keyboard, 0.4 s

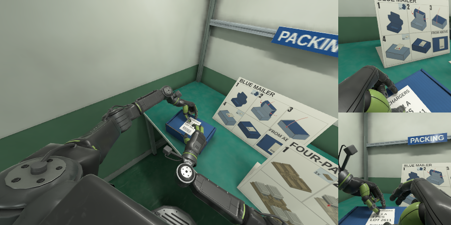R 106 494 359, -5 52 85, 70 -59 40, 42, tips 15 18 124, 24 75 126, 6 75 125, -10 41 66, -21 39 60. L 139 537 481, 33 77 -55, -85 -1 -53, 15, tips 16 -25 124, 16 -67 125, 6 -44 73, -10 -41 65, -21 -39 58. Base. Camera 627, 0 71 70, 100 0 0

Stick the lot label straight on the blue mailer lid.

R> d50 r32 s39 k6 e6 j7 L> a29 r12 s34 q1 z2 thumb 0 1 0 index 0 -1 -1 middle 0 0 1 ring 0 0 2 little 0 0 1
